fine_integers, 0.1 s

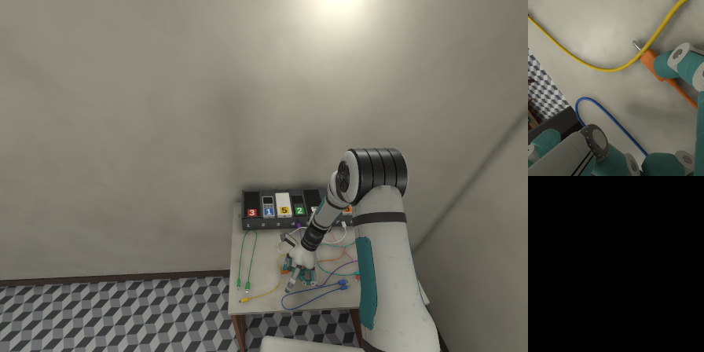R 420 139 38, -44 30 -85, -7 -95 -31, 39, tips 0 28 100, 56 -18 147, 16 22 108, -16 22 108, -56 -18 146. Base. Camera 25 197 922, 72 8 -69, 11 -99 0
42018,13940,3824,-27456,-110,6494,3892,0,2812,10003,5597,-1829,14675,1599,2199,10796,-1627,2163,10849,-5604,-1843,14612,0,0,0

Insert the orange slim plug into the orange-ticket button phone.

40683,13256,3837,-27463,-106,6548,3888,0,2815,9996,5567,-1609,14603,1592,2212,10871,-1595,2231,10884,-5584,-1828,14607,17,-1,5
